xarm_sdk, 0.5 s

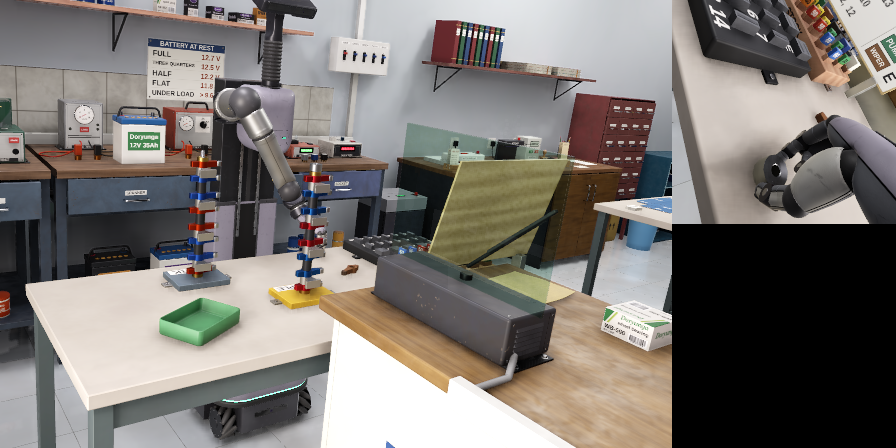R 455 -38 16, 0 0 -100, 87 50 0, 14, tips 13 20 104, 13 57 105, 5 36 59, -8 34 53. Base. Camera 1915 -1070 586, -77 58 -26, 58 81 10
arm.set_servo_cartesian([454.7, -37.5, 16.4, 179.9, 0.0, 120.1])
arm.set_gripper_position(150)
arm.move_thumb(12.7, 19.9, 104.4)
arm.move_index(12.7, 56.9, 105.5)
arm.move_middle(5.2, 36.5, 58.7)
arm.move_ring(-8.2, 33.8, 52.6)
base.move(0.0, 0.0, 0.0)

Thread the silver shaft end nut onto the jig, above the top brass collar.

arm.set_servo_cartesian([460.4, -49.6, 65.9, 180.0, 0.0, 120.1])
arm.set_gripper_position(6)
arm.move_thumb(13.7, 30.9, 102.4)
arm.move_index(14.3, 46.8, 103.2)
arm.move_middle(5.2, 36.5, 54.3)
arm.move_ring(-8.2, 33.8, 49.6)
